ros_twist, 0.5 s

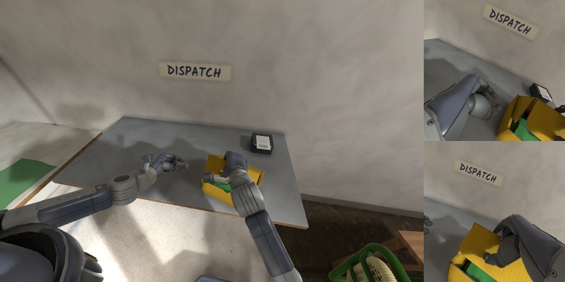R 494 35 214, 42 34 -84, 90 -9 42, 32, tips 17 14 125, 15 79 125, 7 43 73, -10 41 65, -21 40 58. L 489 207 196, 45 -72 -53, -85 -53 0, 5, tips 15 -32 124, 15 -61 125, 7 -43 74, -10 -40 66, -22 -39 60. Base. Head 10 42. Camera 114 16 686, 73 13 -67, 17 -98 0

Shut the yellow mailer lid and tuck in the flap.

right_twist: {linear: {x: 0.007, y: -0.001, z: -0.015}, angular: {x: -0.02, y: -0.08, z: -0.01}}
right_gripper: {position: 0.008}
right_thumb: {thumb_x: -0.002, thumb_y: -0.002, thumb_z: 0.000}
right_index: {index_x: -0.002, index_y: 0.002, index_z: 0.000}
right_middle: {middle_x: 0.000, middle_y: 0.000, middle_z: -0.009}
right_ring: {ring_x: 0.000, ring_y: 0.001, ring_z: -0.007}
right_little: {little_x: -0.001, little_y: 0.001, little_z: -0.005}
left_twist: {linear: {x: -0.001, y: 0.000, z: 0.001}, angular: {x: 0.00, y: 0.00, z: 0.00}}
left_gripper: {position: 0.005}
left_thumb: {thumb_x: 0.000, thumb_y: 0.000, thumb_z: 0.000}
left_index: {index_x: 0.000, index_y: 0.000, index_z: 0.000}
left_middle: {middle_x: 0.000, middle_y: 0.000, middle_z: 0.000}
left_ring: {ring_x: 0.000, ring_y: 0.000, ring_z: 0.000}
left_little: {little_x: 0.000, little_y: 0.000, little_z: 0.000}
cmd_vel: {linear: {x: 0.000, y: 0.000}, angular: {z: 0.000}}
head: {pan: 0.00, tilt: 0.00}
